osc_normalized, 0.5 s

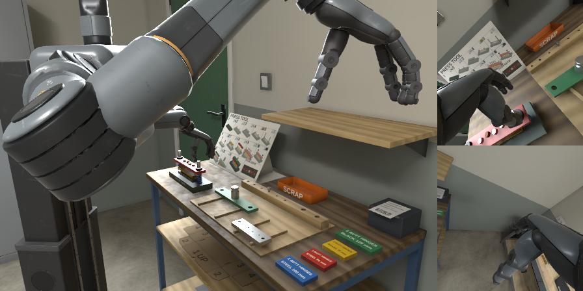R 544 -267 528, 0 0 -100, 100 0 0, 96, tips 17 -13 122, 29 106 123, 6 107 125, -18 107 121. L 189 618 156, 0 0 -100, -81 -59 0, 60, tips 16 -8 124, 27 -85 125, 6 -85 125, -16 -85 121. Base. Camera 390 -766 590, -9 96 -27, 100 9 -3

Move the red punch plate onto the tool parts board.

[0.000, 0.000, 0.000, 0.000, 0.000, 0.000, -1.00, 0.000, 0.000, 0.000, 0.000, 0.000, 0.000, 0.000, 0.000, 0.000, 0.000, 0.000, 0.000, -0.410, 0.451, -0.152, -0.005, -0.005, -0.002, -0.26, 0.000, 0.000, 0.000, 0.000, 0.000, 0.000, 0.000, 0.000, 0.000, 0.000, 0.000, 0.000, 0.000, 0.000, 0.000]
